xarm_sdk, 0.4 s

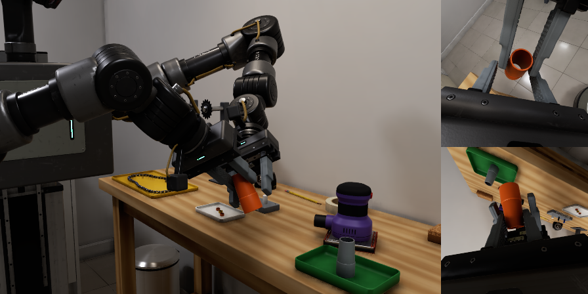R 542 242 1019, 1 77 -63, -81 -37 -46, 30. L 551 255 993, 62 -51 -59, -78 -42 -46, 58. Camera 1092 -221 1197, -79 60 -16, 60 80 0
right.set_servo_cartesian([542.1, 241.5, 1018.9, -144.1, 38.4, -41.4])
right.set_gripper_position(231)
left.set_servo_cartesian([551.1, 255.1, 992.9, -142.5, -41.6, -88.8])
left.set_gripper_position(446)

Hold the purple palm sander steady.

right.set_servo_cartesian([534.2, 245.4, 1015.7, -139.9, 36.8, -38.3])
right.set_gripper_position(0)
left.set_servo_cartesian([528.8, 301.7, 1006.9, -142.3, -45.6, -79.7])
left.set_gripper_position(755)
